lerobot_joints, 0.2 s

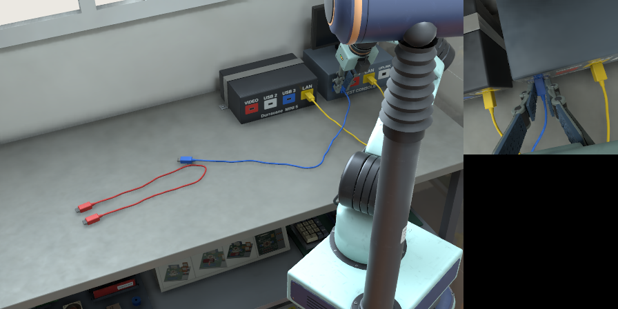R joints -103 -71 -130 58 -45 46 -11, 508 -587 65, 38 -18 -91, -42 -91 0, 17. Torso joints 407. Base. Camera -429 817 1112, 56 -55 -61, -72 -69 -4
{"j1.pos": -103.3, "j2.pos": -70.7, "j3.pos": -130.3, "j4.pos": 58.1, "j5.pos": -45.4, "j6.pos": 45.6, "j7.pos": -11.1, "grip.pos": 12, "t1.pos": 406.6, "forward.pos": 0.0, "left.pos": 0.0, "turn_left.pos": 0.0}

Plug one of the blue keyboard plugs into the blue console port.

{"j1.pos": -103.0, "j2.pos": -70.9, "j3.pos": -129.9, "j4.pos": 58.0, "j5.pos": -45.1, "j6.pos": 45.7, "j7.pos": -11.5, "grip.pos": 25, "t1.pos": 406.7, "forward.pos": 0.0, "left.pos": 0.0, "turn_left.pos": 0.0}
